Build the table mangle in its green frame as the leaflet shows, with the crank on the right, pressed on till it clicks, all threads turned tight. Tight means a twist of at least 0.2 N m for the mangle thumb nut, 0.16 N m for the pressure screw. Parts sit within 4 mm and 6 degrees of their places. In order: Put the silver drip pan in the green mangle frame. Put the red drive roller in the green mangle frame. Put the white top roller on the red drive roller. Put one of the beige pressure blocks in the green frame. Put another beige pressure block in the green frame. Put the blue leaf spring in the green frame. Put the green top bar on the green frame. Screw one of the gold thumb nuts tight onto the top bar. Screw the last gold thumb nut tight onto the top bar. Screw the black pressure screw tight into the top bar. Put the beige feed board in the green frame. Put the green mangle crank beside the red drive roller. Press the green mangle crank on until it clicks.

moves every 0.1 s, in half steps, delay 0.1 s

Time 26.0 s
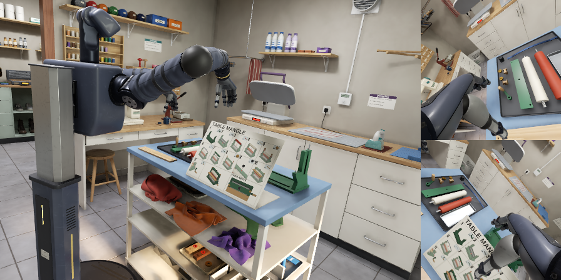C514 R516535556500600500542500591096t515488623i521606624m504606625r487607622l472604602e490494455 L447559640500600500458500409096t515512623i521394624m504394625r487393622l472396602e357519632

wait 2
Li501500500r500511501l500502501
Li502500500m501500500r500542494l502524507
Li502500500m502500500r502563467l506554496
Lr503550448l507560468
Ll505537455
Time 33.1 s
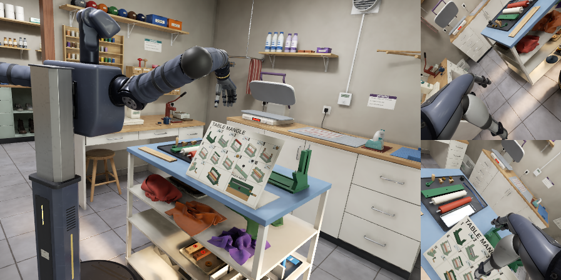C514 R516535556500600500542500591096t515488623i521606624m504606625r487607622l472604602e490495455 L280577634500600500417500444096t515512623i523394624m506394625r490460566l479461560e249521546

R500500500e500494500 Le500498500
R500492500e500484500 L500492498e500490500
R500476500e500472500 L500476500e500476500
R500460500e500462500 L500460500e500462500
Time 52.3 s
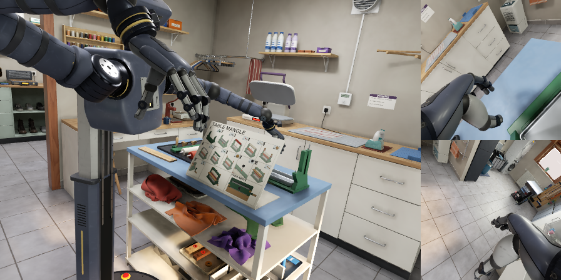C514 R485522365500600500596500474096t515488623i521606624m504606625r487607622l472604602e382481374 L598597608496600498409495459055t515488625i524418625m507418625r490460566l479461560e501523613

L376504540501546506500
L375506534501546506500
L375508534501546506500
L373510533499546506500
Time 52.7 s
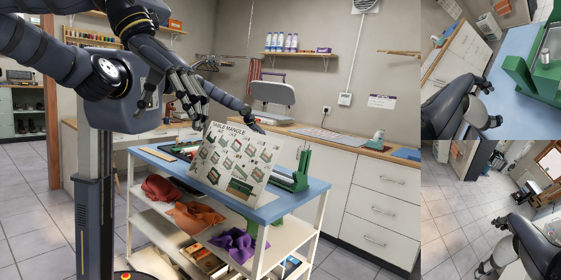C514 R485522365500600500596500474096t515488623i521606624m504606625r487607622l472604602e382481374 L573597619493600501401493492055t515488625i524418625m507418625r490460566l479461560e479515625

L373508533499548508500e413468518
L373508533501548508500
L373510531499546506500
L373510533499546508500
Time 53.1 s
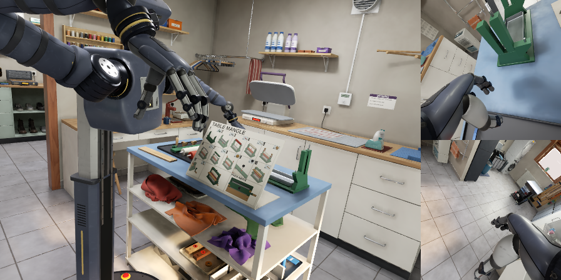C514 R485522365500600500596500474096t515488623i521606624m504606625r487607622l472604602e382481374 L545598627490599506404489526055t515488625i524418625m507418625r490460566l479461560e459507630

L375508534499546508500
L377508532499546508500
L390512527499542506500
L413518520499534506500
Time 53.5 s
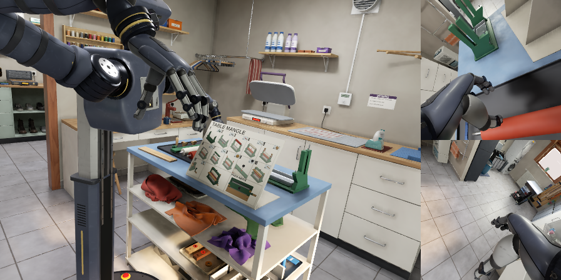C514 R485522365500600500596500474096t515488623i521606624m504606625r487607622l472604602e382481374 L518599635488599510419485556055t515488625i524418625m507418625r490460566l479461560e442506629

L442524513500522504500
L473530507500510502500
L492526503500504502500
hold
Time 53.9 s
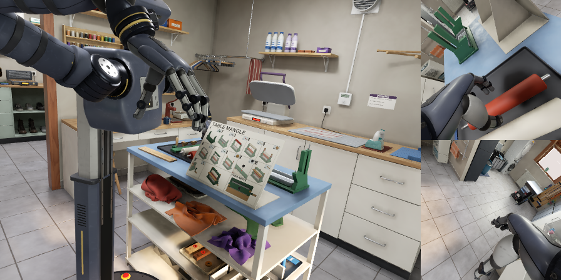C514 R485522365500600500596500474096t515488623i521606624m504606625r487607622l472604602e382481374 L505604638489599512430483569055t515488625i524418625m507418625r490460566l479461560e435509628

hold
hold
hold
hold
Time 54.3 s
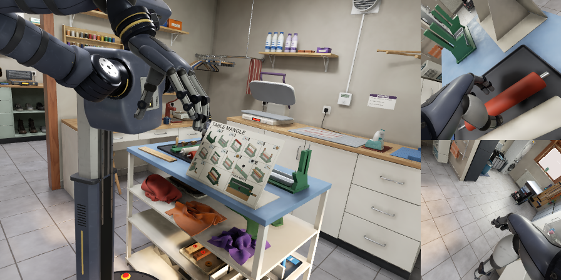C514 R485522365500600500596500474096t515488623i521606624m504606625r487607622l472604602e382481374 L505606638488599512431483570055t515488625i524418625m507418625r490460566l479461560e436509628

L502512500
L504526500
L504540500
L502548500502500500500
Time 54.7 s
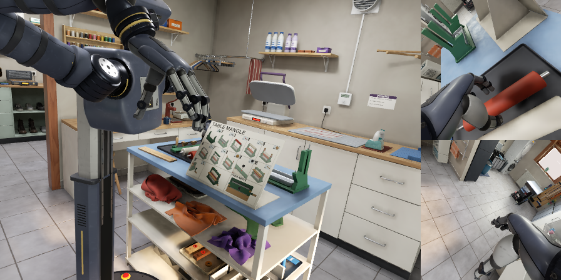C514 R485522365500600500596500474096t515488623i521606624m504606625r487607622l472604602e382481374 L505609638488599512430483570055t515488625i524418625m507418625r490460566l479461560e437510629

L500544500
L500532500
L498516500
L498504500500500500500
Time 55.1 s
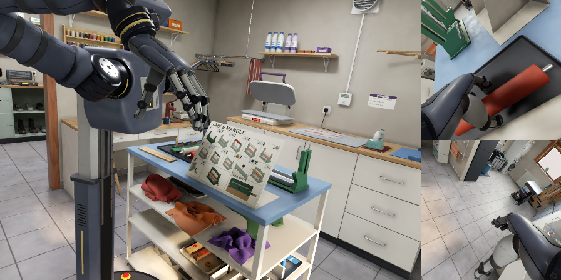C514 R485522365500600500596500474096t515488623i521606624m504606625r487607622l472604602e382481374 L505618638487598513430482570055t515488625i524418625m507418625r490460566l479461560e442515629

hold
L500500500t500494500i500504500m500504500
Lt500486500i500512500m500512500
Li500512500
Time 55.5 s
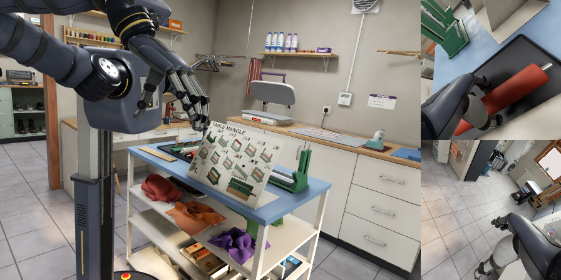C514 R485522365500600500596500474096t515488623i521606624m504606625r487607622l472604602e382481374 L505618638487598513430482570050t515485625i524421625m507420625r490460566l479461560e442515629

Lt500494500i500507500
Lt501483496i499506499m499505498r500500499l500500499
L500500500t503465488i498514496m499513495r500500497l500500497
Lt505453480i497521494m499520492l501500497
Lt505456481i497522493m499521492r500500497
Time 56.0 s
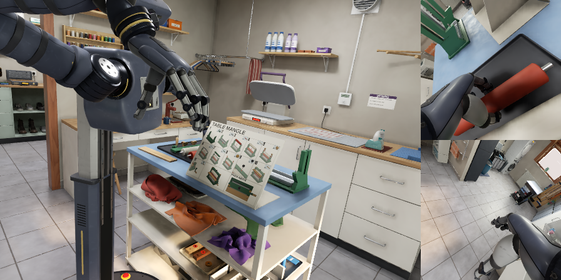C514 R485522365500600500596500474096t515488623i521606624m504606625r487607622l472604602e382481374 L505618638487598513430482570039t515480625i524425626m506425625r490460564l479461558e442515629

Lt505455480i497527492m499525490r500500497l501499498
Ll500500498
Lr500500497l500500498
L500496500m499524491l500500498
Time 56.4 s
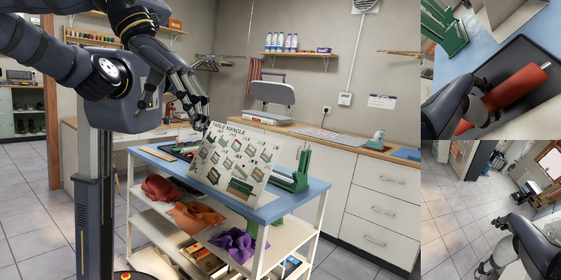C514 R485522365500600500596500474096t515488623i521606624m504606625r487607622l472604602e382481374 L505618638487598513431482570038t515479625i523426625m507426625r491460561l479460555e442515629

L500484500r500499497l500499498
L500468498
L502442496500502500500l500499498
L507418493500504500500r499499499
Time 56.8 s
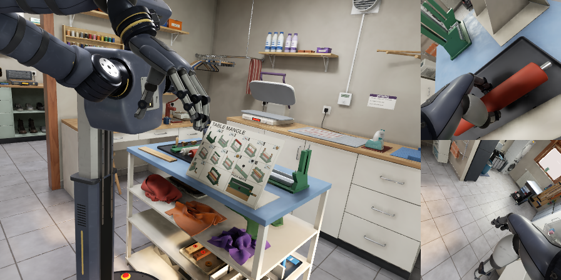C514 R485522365500600500596500474096t515488623i521606624m504606625r487607622l472604602e382481374 L505614638487598513431482570038t515479625i523426625m507426625r491459558l479459553e440513629

L518408482502512502500
L531410473504520502500
L547406463504526502500r500499499l500499499
L556398456504532502500
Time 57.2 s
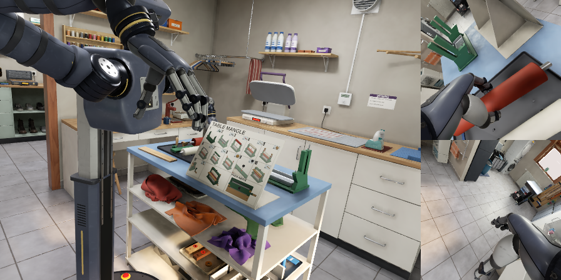C514 R485522365500600500596500473096t515488623i521606624m504606625r487607622l472604602e382481374 L510595634488598516439480577038t515479625i523426625m507426625r490459557l478459552e437506629

L562396451504536502500
L562398449506536503500
L567404443506534503500
L576412440504534502500
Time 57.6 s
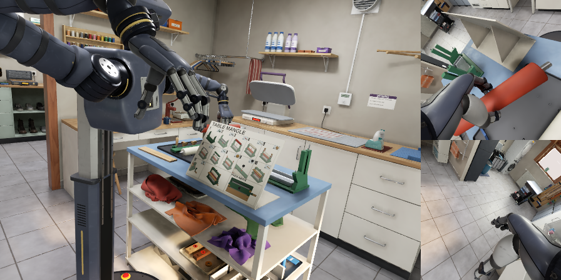C514 R485522365500600500596500473096t515488623i521606624m504606625r487607622l472604602e382481374 L524573624491597523462476589038t515479625i523426625m507426625r490458556l478458551e444503629

L584428435504534502500
L591442430506534501500
L593458426506532501500
L596470423504530500500
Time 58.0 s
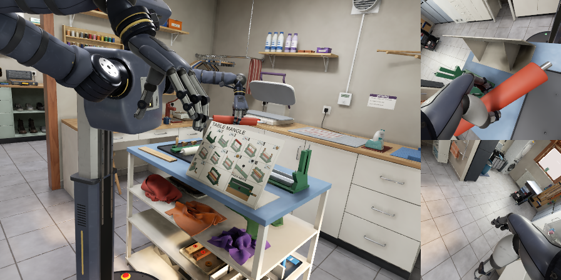C514 R485522365500600500596500473096t515488623i521606624m504606625r487607622l472604602e382481374 L543559610497596528486472595038t515479625i523426625m507426625r490458556l478458551e464507629

L598482419504528500500
L600490419504528498500
L600494421504528498500e616518437
L598496421504526498500
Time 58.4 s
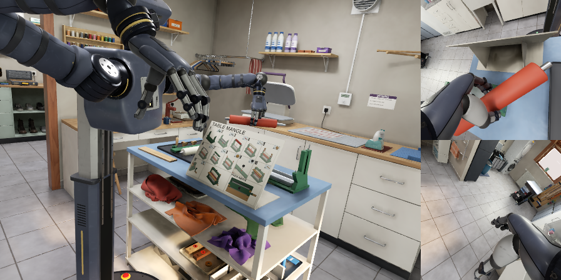C514 R485522365500600500596500473096t515488623i521606624m504606625r487607622l472604602e382481374 L564556593502595530507470595038t515479625i523426625m507426625r490458556l478458551e491515620

L598496421506526497500
L596498421506526499500t504455480i498526493r500499500
L589498426504530498500
L578502437504538496500
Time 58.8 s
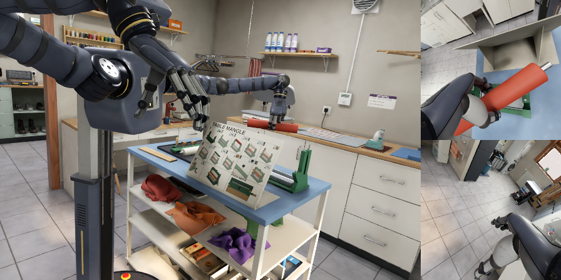C514 R485522365500600500596500473096t515488623i521606624m504606625r487607622l472604602e382481374 L586556576509594532525467591038t515479625i524426625m507425625r490457556l478458551e515517601

L549510459509550493500
L522518481509558493500
L504528496507558493500e505504491
L496536502507550495500e495510505
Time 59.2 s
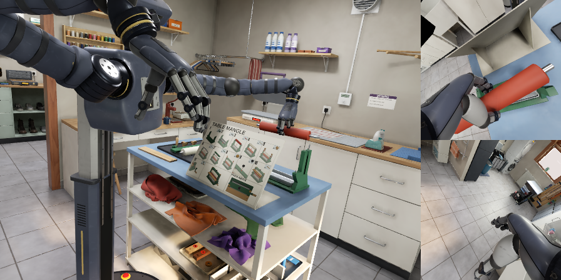C514 R485522364500600500596500473096t515488623i521606624m504606625r487607622l472604602e382481374 L597560568524592531556461573038t514479624i524426626m507425625r490457556l478458551e526515584

L496536504504530496500e493514509
L498530500500512498500e497512506
L498516500
hold
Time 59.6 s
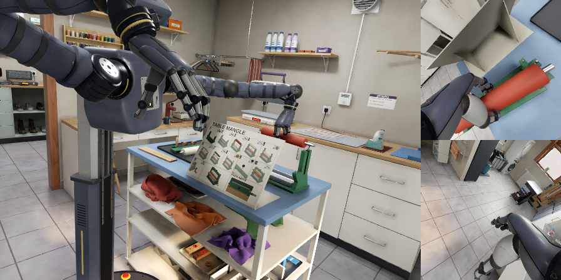C514 R485522365500600500596500474096t515488623i521606624m504606625r487607622l472604602e382481374 L596568568532591527568458560038t514479624i524426626m507425625r490457556l478458551e525518585

hold
hold
L498496500
hold
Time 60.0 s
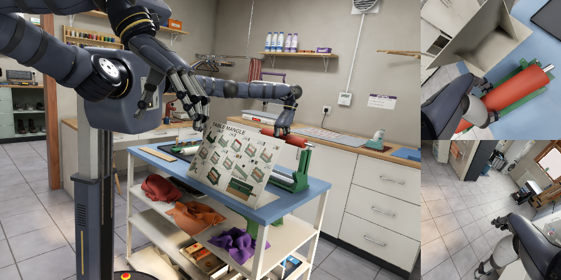C514 R485522365500600500596500473096t515488623i521606624m504606625r487607622l472604602e382481374 L596568568532591527568458560038t514479624i524426626m507425625r490457556l478458551e525518585

L500498498500498500500
L498500498500494500500
L498506498500492500500
L498512500t507456480i497525492
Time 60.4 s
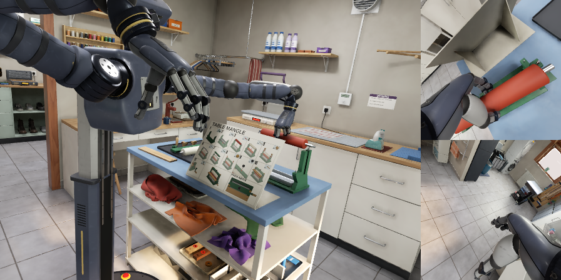C514 R485522365500600500596500474096t515488623i521606624m504606625r487607622l472604602e382481374 L596569568531591528566458562038t514479624i524426626m507425625r490457556l478458551e525519585

L498518500
L498524500
L498530498
L498532498t505455480
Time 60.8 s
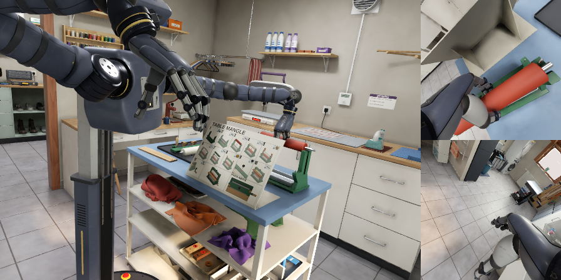C514 R485522365500600500596500474096t515488623i521606624m504606625r487607622l472604602e382481374 L596574568531591529565458563038t515479624i524426625m507426625r490457556l478458551e525521585

L498538498
L498552500
L498562500
L498564500
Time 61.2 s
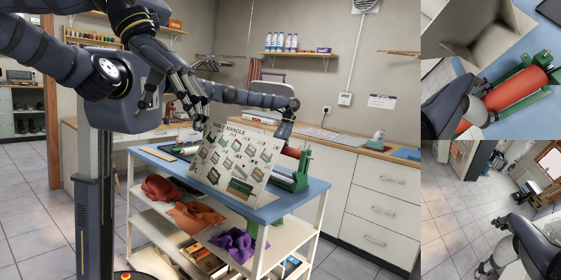C514 R485522365500600500596500474096t515488623i521606624m504606625r487607622l472604602e382481374 L596585568531591529566458563038t515479624i524426625m507425625r490457556l478458551e525525584

L498562500
L498558500
L498546498
L498530500500500498500
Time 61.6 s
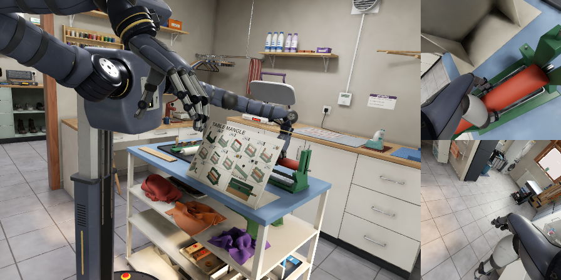C514 R485522365500600500596500474096t515488623i521606624m504606625r487607622l472604602e382481374 L596599568530591529566458563038t514479624i524426625m507425625r490457556l478458551e525531581

L498514500
L498502500t507454480
hold
hold
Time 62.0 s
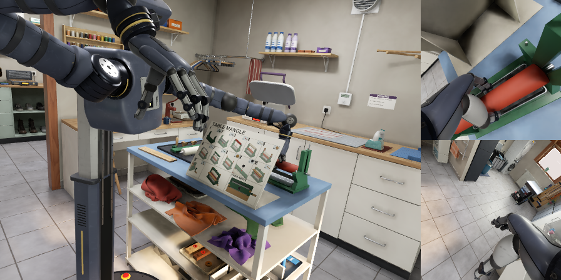C514 R485522365500600500596500473096t515488623i521606624m504606625r487607622l472604602e382481374 L596602568531591529565458563038t514479624i524426625m507425625r490457556l478458551e525534580

hold
L500498500t503475493i498513497m499513496
Lt499500500i500501500m500501500
Lt500501500i500499500m500499500
Lt500502500i500498500m500498500
Lt500503500i500497500m500497500
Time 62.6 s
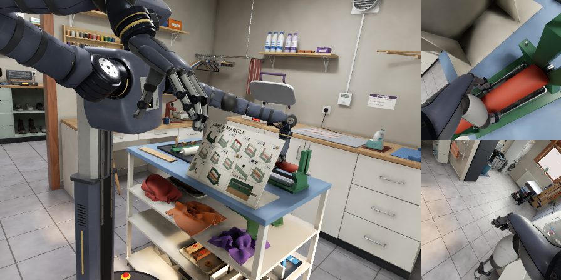C514 R485522365500600500596500474096t515488623i521606624m504606625r487607622l472604602e382481374 L596602568531591529565458563042t514481625i524424626m507424626r490457556l478458551e525534580

Lt500509500i500493500m500493500r500501502l500501501
Li500492500m500492500r500500504l501503503
Lt501504500i500496500m499496500r500501503l500501504
Li500501500m499502500r500502506l500501503
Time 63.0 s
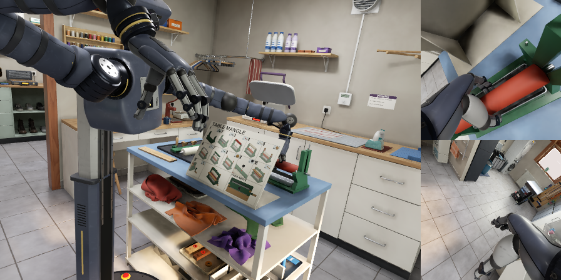C514 R485522365500600500596500474096t515488623i521606624m504606625r487607622l472604602e382481374 L596602568531591529565458563056t514488625i524417626m507417626r490458558l478459552e525534580

Lt501499500r500502505l500501505
Lr500501505
Lt500499500r500500502l501500504
Lr500500502
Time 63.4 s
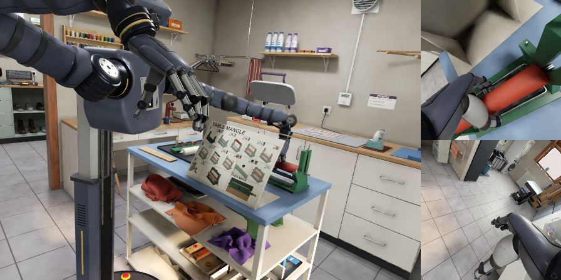C514 R485522365500600500596500474096t515488623i521606624m504606625r487607622l472604602e382481374 L596602568531591529565458563055t515489625i524418626m506418626r490460564l478461558e525534580

hold
hold
L500484500
L498466500e502478514
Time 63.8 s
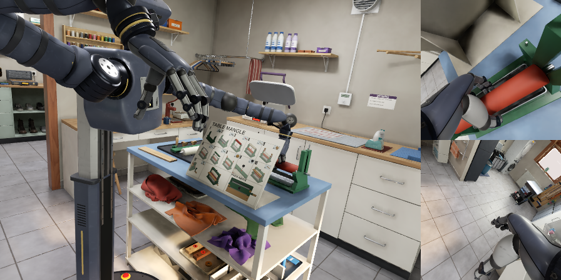C514 R485522365500600500596500474096t515488623i521606624m504606625r487607622l472604602e382481374 L596602568531591529565458563055t515488625i524418626m506419626r490460566l479461560e525534580

L494444497
L486432496500496500500t500501500m500499500
L461448487500492502500
L432476478500486502500
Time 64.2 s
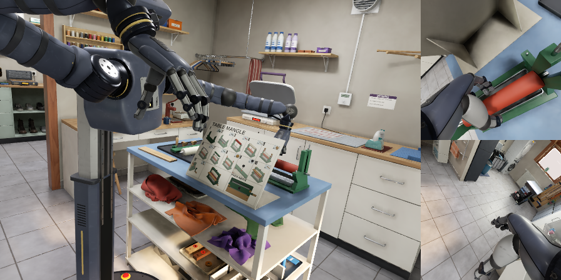C514 R485522365500600500596500473096t515488623i521606624m504606625r487607622l472604602e382481374 L594590567531590530564457564055t515488625i524418626m506418626r490460566l479461560e524528585

L403496470498480502500
L382504472498474500500
L374510491498468502500
L375512517496462502500e415476585
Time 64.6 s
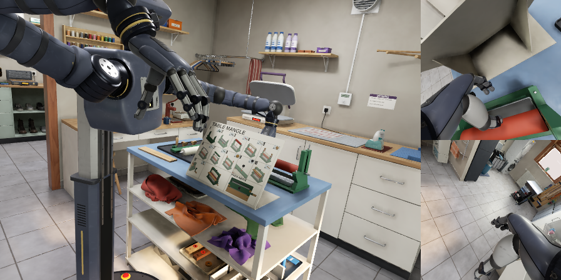C514 R485522365500600500596500474096t515488623i521606624m504606625r487607622l472604602e382481374 L572589562526591534553458573056t515489625i524418626m506417626r490460566l479461560e513528601

L389514553496456502500
L404514583496454502500
L416514601496454502500
L421512605496456502500
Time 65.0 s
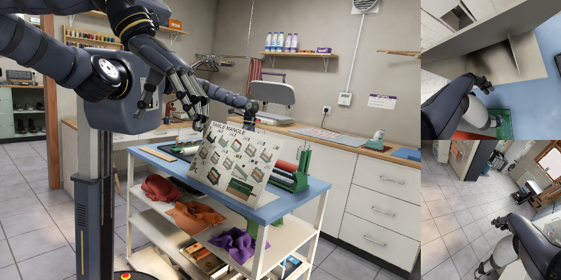C514 R485522365500600500596500474096t515488623i521606624m504606625r487607622l472604602e382481374 L548592575514591538527459587056t515489625i524418626m506417626r490460566l479461560e492522619

L423512606496456502500
L423512604496456502500
L423512604498456500500
L423512606498456500500
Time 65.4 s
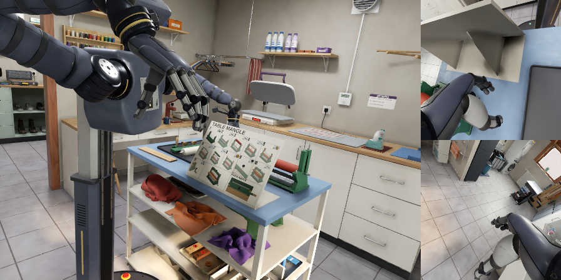C514 R485522365500600500596500474096t515488623i521606624m504606625r487607622l472604602e382481374 L531594598500593538496462592056t515489625i524418626m506417626r490460566l479461560e470509628

L425512608498456500500
L425512608498456500500
L423514608496458502500e436474496
L423512608496458502500e442484495
